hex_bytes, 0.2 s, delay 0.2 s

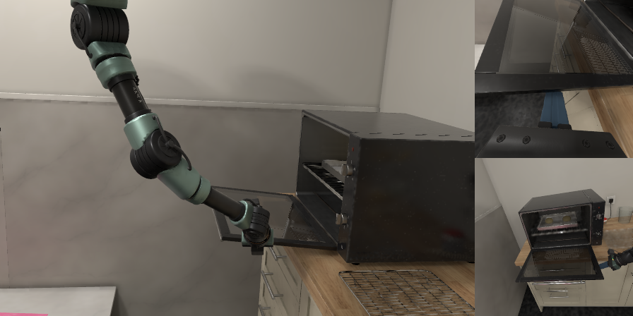R 90 541 1226, 10 63 77, 99 -7 -7, 0. Camera 1465, 1 22 98, 100 -5 0

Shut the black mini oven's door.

9B588E6F98069C6853FE8
